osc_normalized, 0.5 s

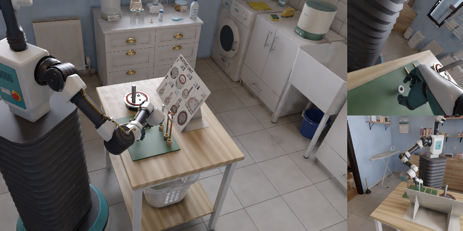R 295 -366 42, 0 0 -100, 20 98 0, 20, tips 14 22 124, 15 72 126, 6 43 74, -10 40 66, -22 39 60. Base. Camera -731 -965 1233, 70 28 -65, 44 -89 9

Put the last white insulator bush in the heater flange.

[-0.002, 0.000, -0.058, 0.003, 0.013, 0.013, 0.61, 0.003, 0.016, 0.000, 0.000, -0.018, 0.000, 0.000, 0.000, 0.000, 0.000, 0.000, 0.000, 0.000, 0.000, 0.000, 0.000, 0.000, 0.000]
